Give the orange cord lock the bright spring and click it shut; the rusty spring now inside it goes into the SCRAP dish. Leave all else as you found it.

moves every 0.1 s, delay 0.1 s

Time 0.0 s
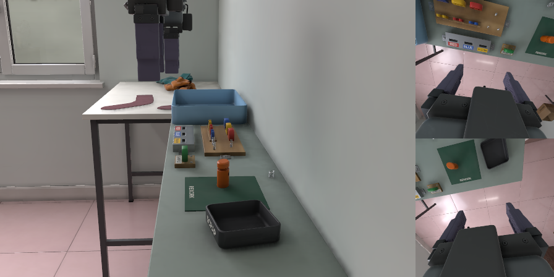C516 R478518395500600500505500400094e392471421 L478525481500600500505500400094e403469532

hold
B502496500
B506486500
B512473500
B518461500
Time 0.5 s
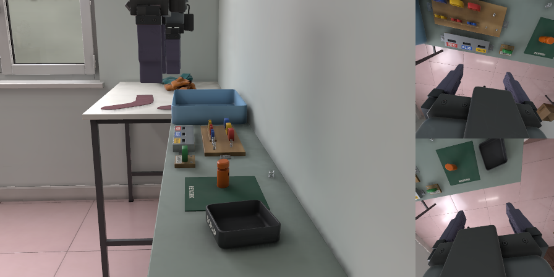C516 R480519392500600500505500400094e393471419 L480526477500600500505500400094e405469529

B522452500
B524448500
B523449500
B521453500
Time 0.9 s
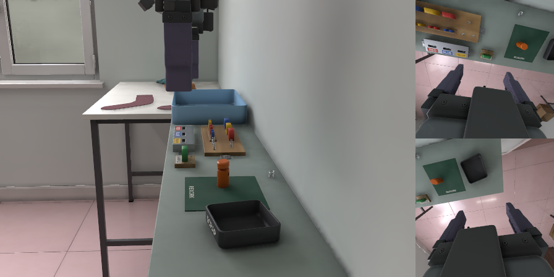C516 R491518370500600500505500400094e403471399 L491525456500600500505500400094e415469510

B518460500
B513471500
B507484500
hold
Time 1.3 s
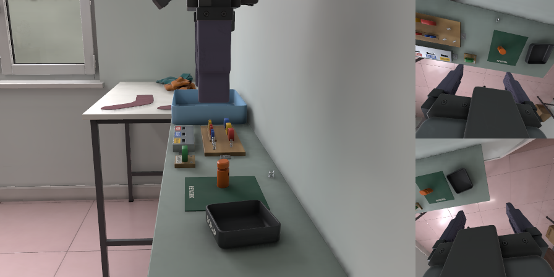C516 R499518354500600500505500400094e412471382 L499525439500600500505500400094e424469492

hold
hold
hold
hold
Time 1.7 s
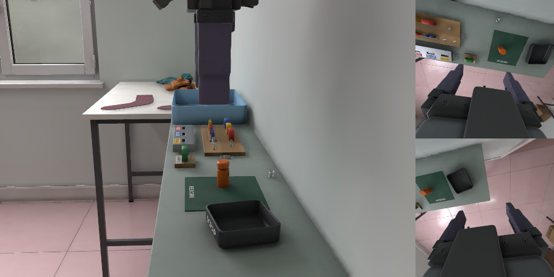C516 R499518355500600500505500400094e412471381 L499525440500600500505500400094e424469491

hold
hold
R500504500e500504500 L500504500e500504500
R500512500e500512500 L500512500e500512500
R500520500e500519500 L500520500e500519500
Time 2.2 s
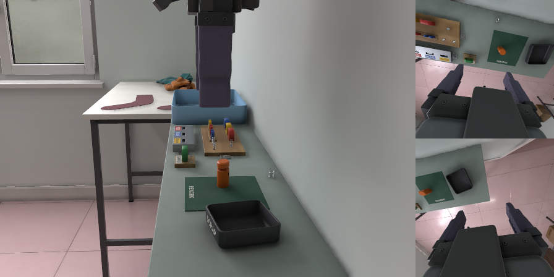C516 R499520355500600500505500400094e412472381 L499527440500600500505500400094e424469491

R500524500e500521500 L500524500e500521500
R500525500e500520500 L500525500e500520500
R500522500e500519500 L500521500e500519500
R500516500e500519500 L500516500e500519500
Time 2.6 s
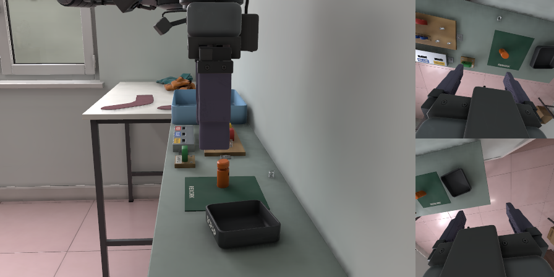C516 R499532355500600500505500400094e412482381 L499539440500600500505500400094e424480491

R500508500e500516500 L500508500e500516500
hold
hold
hold
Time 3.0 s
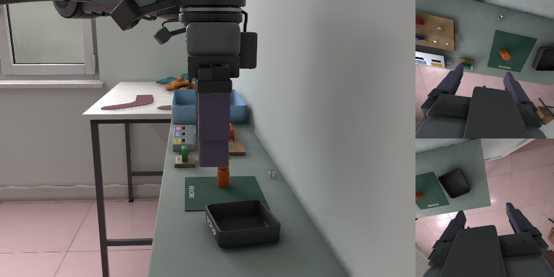C516 R499533355500600500505500400094e412487381 L499540440500600500505500400094e424484491

hold
R501501502499499498460 L500501500500502498500
R502502505498497495460 L500502499500504496460
R504504509496495490460 L500503498500508493460
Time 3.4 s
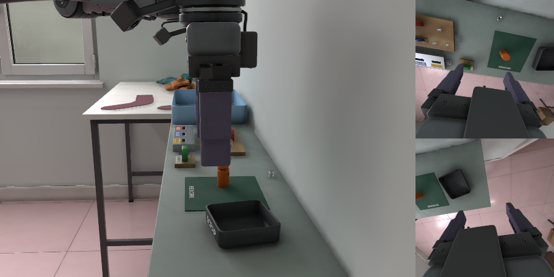C516 R499534355503600499506499400094e412486381 L499541440502600500503500400094e424484492

R506506513493493485500 L501504497500513489460
R508506516491490480500 L502505496500517484500
R509507519491489477460 L502506495499520482500
R510508522491488476464 L501506495499521482460
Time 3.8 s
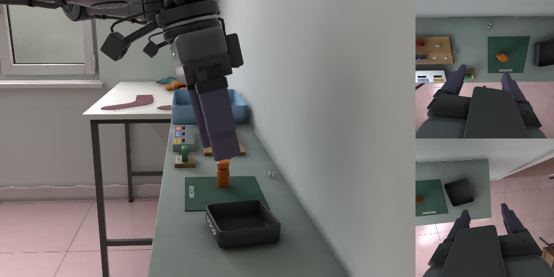C516 R502536361528596490517485402066e399485377 L500543438522598498482502402076e424485501

R510508522491488476500e471486457 L501506494499521481468
R510507521490488475500e480488470 L502506494499521481500
R510508522490488475500 L502506496499521482500
R509508521490488476500 L502507496499521482500
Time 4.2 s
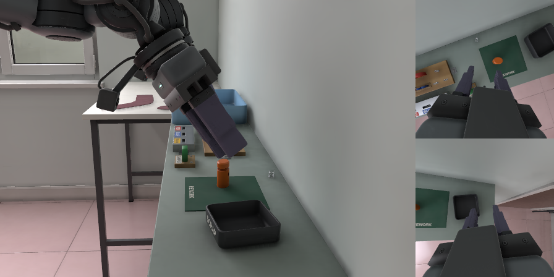C516 R506539371562577487525464410037e387480361 L501545436547588487453512413041e433481520

R509507520490488477500 L501507495499521482500e527482519
R507508521493487481500 L502506495500521485500e521485514
R505510523496485488500 L503505496501522489500e515489511
R503511525500483497500 L503505495503523495500e514489511
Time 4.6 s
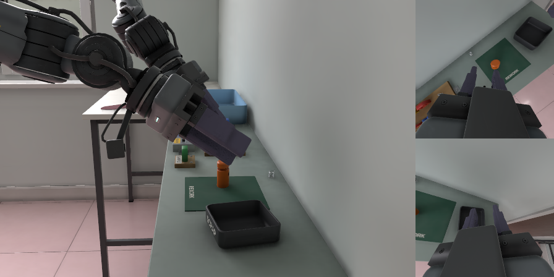C516 R510543381585553494528447420037e385478359 L502548434560574470432527432036e443474529

R500513528503481506500 L505504496505524502500
R497514529505479512500 L506503496507524507500
R494515530507478516500 L506503497509524510500
R494515529507478518500 L505503498509525512500
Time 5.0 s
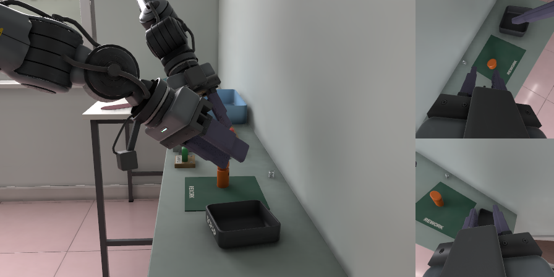C516 R509549394576561521555455430037e390477350 L504550432543579457411528463036e451469533

R494515529507478518500 L506502498509525512500
R494515530507478518500 L506502498510524512500
R493515529506478518500 L505502497510524512500e534479462
R495513525506480516500 L505502498509522510500
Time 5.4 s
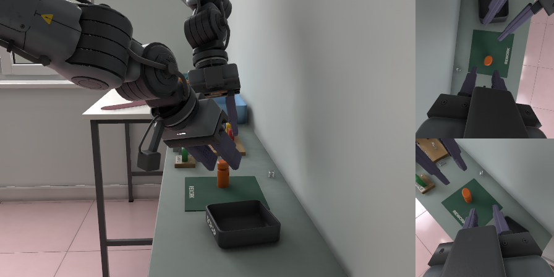C516 R505557408542575551587483454037e411478343 L506552431508591459401511507036e467460520

R496510521505484514500 L505501498507518508500
R496507515503488510500 L502501498505513507500
R497504510502492506500 L501500499503508504500
L500500500502503502500
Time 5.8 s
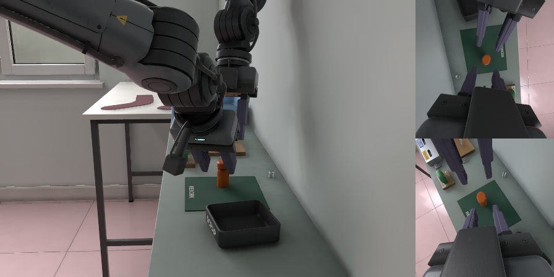C516 R503560415521577561595498470037e424478345 L508552431491594466404501527036e474455509

R499501502
R500501500500500501500
hold
hold
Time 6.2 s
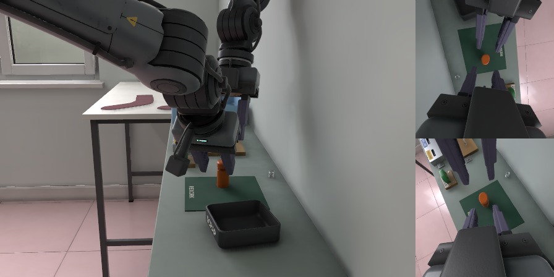C516 R503560416518577561596500471037e427478346 L508552431490594467404500528036e475454506

hold
hold
R500502502 L500502499
R501505504500501500500 L499504498500501500500
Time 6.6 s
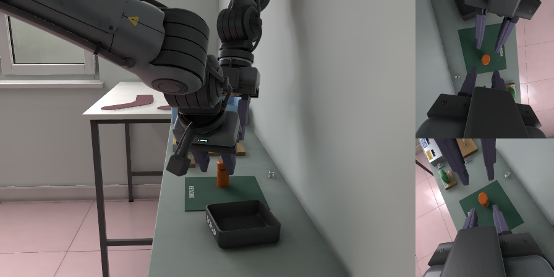C516 R503561416518577561596500471037e427478346 L508552431490594467404500528036e475454506

R503509507 L498508496500502500500
R504513510500502499500 L498511495
R504515512500503499500 L498515493500502499500
R503515512500503500500 L497517492500502499500
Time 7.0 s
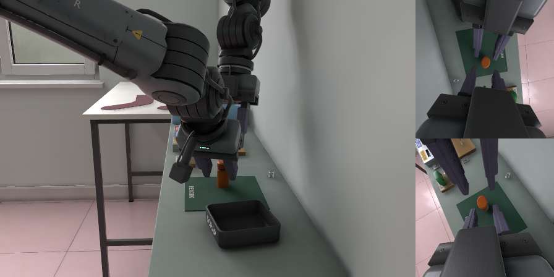C516 R505565419520576561595500469037e428480349 L507556429489594467405500531036e474455503

R503511508 L497516492500502500500
R503506504 L499513494500502500500
L500508495
R500501500 L499505498
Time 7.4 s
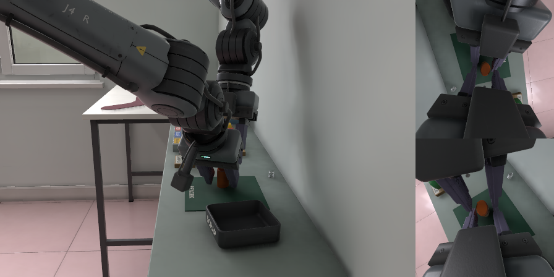C516 R506569423522576561594500467037e430481354 L506563425489594468406500534036e472456493

R499501500
hold
R500500500500500500463 L500500500500500500464
hold
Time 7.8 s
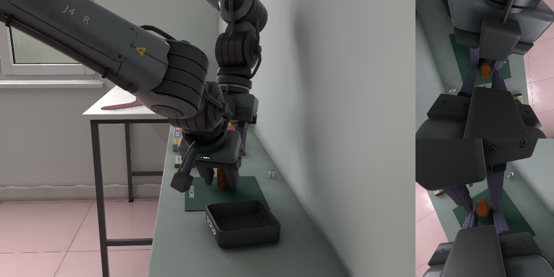C516 R505570423522576561594500467037e430481354 L506563425489594468406500534036e472456492

L500500499
hold
hold
hold
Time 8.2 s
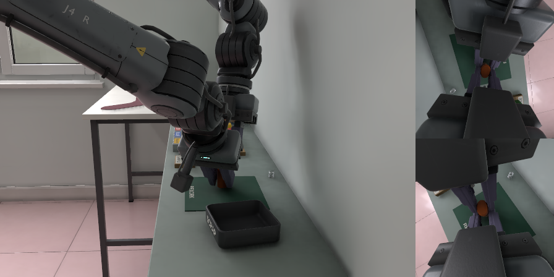C516 R505570423521576561594500467021e430481354 L506563425489594468406500534020e472456492

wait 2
L500497500
R500499500 L500494500
L500488500
R500501499 L500483499
R500503498 L500478498
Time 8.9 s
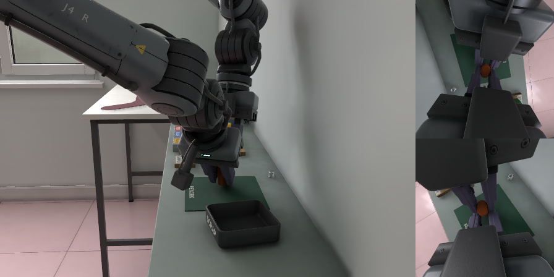C516 R506568423522575562595500467021e429481353 L506561426490595469406501533020e473456495

L501478500
L501487502
R499499500 L499493500
R499499499
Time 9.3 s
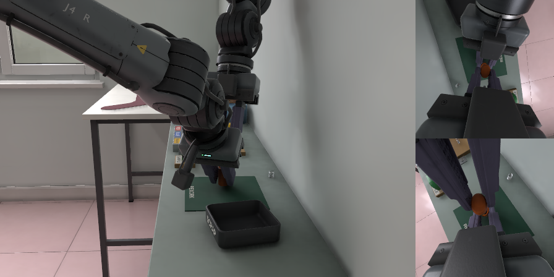C516 R506569423522576561594500467021e430481354 L506553425489594468406500534020e475454500

hold
L501500500
hold
hold
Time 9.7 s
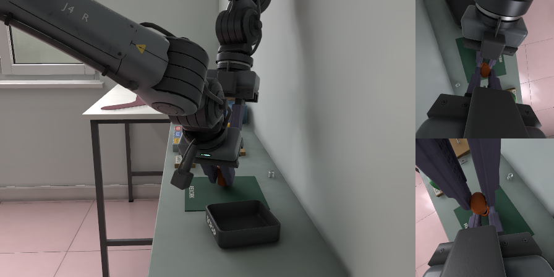C516 R506569423522577561594500467021e430481354 L506553425489594468406500534020e475454500

R500498497499499498500 L500499504
R501494494498498496500 L500499510499498500500
R503490486495495491500 L500499520499495500500
R505487477491491485500 L499499529498494501500
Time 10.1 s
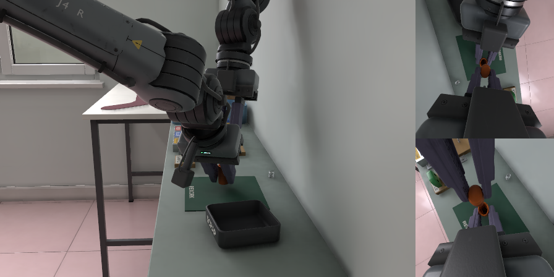C516 R506567421524577559595494469021e428481352 L506553428490594467405501531020e474454503

R507485467487488479500 L499498537497492501500
R509483461485486474500 L499497542497491501500
R509483457484484472500 L499498539497492501500e489498543
R509483457483483471500 L499499532498493501500
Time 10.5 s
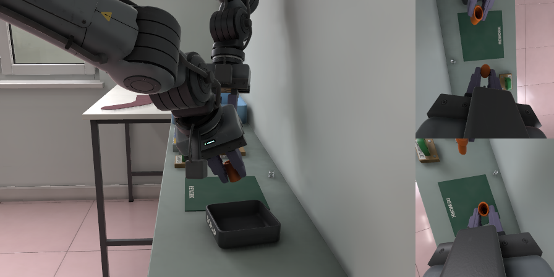C516 R510560405540577550590458493021e423476339 L506551445493592462402501519020e470456522

R510483458483485472500 L500499521499495500500
R508486463482486473500 L500499513499497500500
R507491471479489474500 L500500506
R505496481478492475500
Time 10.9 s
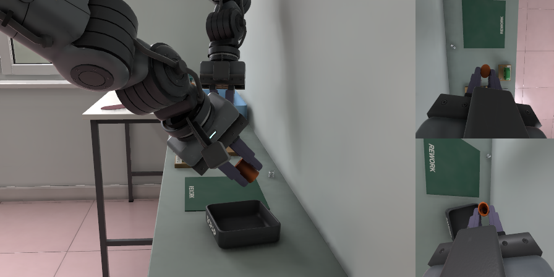C516 R515553387563566541558425532021e415466325 L505551454495591460401500513020e466455533

R502500489476496476500
R501503494475499477500
R500505497474500478500
R501505498474500478500
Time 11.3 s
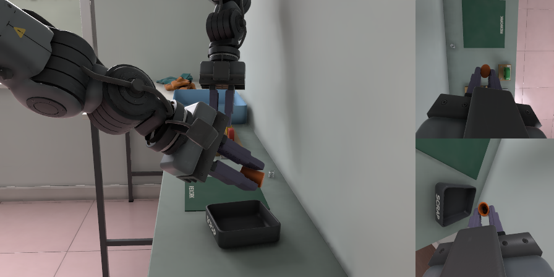C516 R515553383581553525532425558021e411469328 L505551454495592460401500513020e466455533

R501505498474500478500
R501504497475499477500
R501504497475499477500
R500504497475500478500
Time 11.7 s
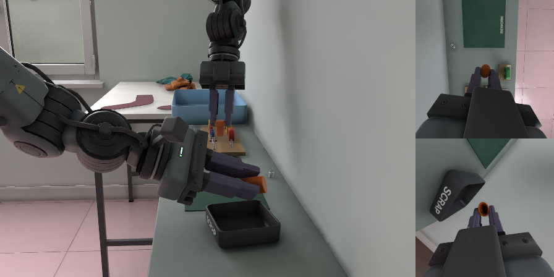C516 R516555382596528510507446584021e410478342 L505551454495592460401500513020e466455533

R501504498478500481500
R501503498481500484500
R501502498487500489500
R499502500492500494500
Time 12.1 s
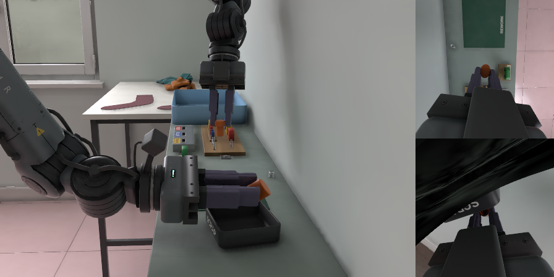C516 R516556381600502506495475597021e417485364 L505551454495592460401500513020e466455533

hold
hold
hold
hold
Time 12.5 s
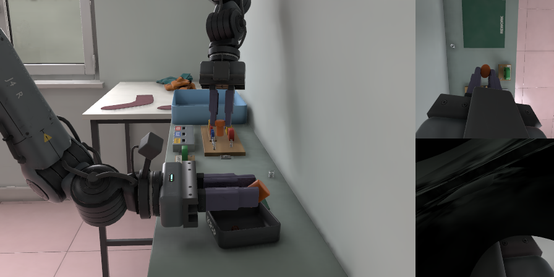C516 R516557381600499506494479598021e420486371 L505551454495592460401500513020e466455533

hold
hold
hold
hold
